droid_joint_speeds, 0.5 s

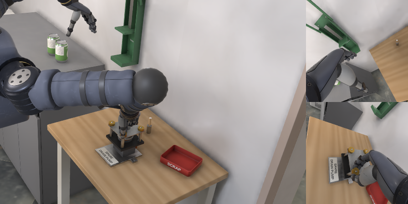R joints 116 51 -146 121 60 -17 35, 453 -174 131, 0 0 -100, 63 78 0, 17, tips 16 30 124, 24 61 125, 6 63 126, -10 41 57, -22 41 51. L joints 100 51 -69 122 76 -98 67, 478 181 403, 0 0 -100, -100 0 0, 96, tips 15 12 123, 21 -106 124, 4 -106 125, -13 -107 122, -28 -104 102. Torso joints 787. Camera -302 -1082 958, 61 62 -50, 76 -64 12

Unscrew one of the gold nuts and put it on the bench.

[-0.34, 0.17, 0.48, -0.26, 1.70, -0.32, -2.33, 0.98, 0.002, 0.010, -0.004, 0.000, -0.004, -0.002, -0.002, -0.004, -0.004, 0.001, 0.003, -0.002, 0.000, 0.000, 0.000, 0.00, 0.00, 0.00, -0.01, 0.00, 0.00, 0.00, 0.00, 0.000, 0.000, 0.000, 0.000, 0.000, 0.000, 0.000, 0.000, 0.000, 0.000, 0.000, 0.000, 0.000, 0.000, 0.000, -0.001]
